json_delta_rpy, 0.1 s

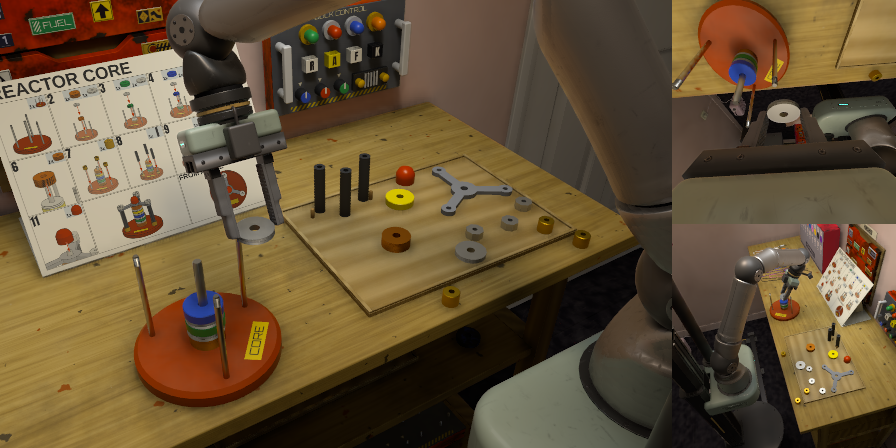R 374 347 1040, -47 -1 -88, 1 -100 0, 46. Base. Camera -211 582 1479, 70 -42 -58, -51 -86 1

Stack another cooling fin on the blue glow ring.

{"arm": {"position": {"x": 1.3, "y": 18.7, "z": -1.8}, "rotation": {"roll": 0.0, "pitch": 0.1, "yaw": -0.7}, "grip": 0.31}}
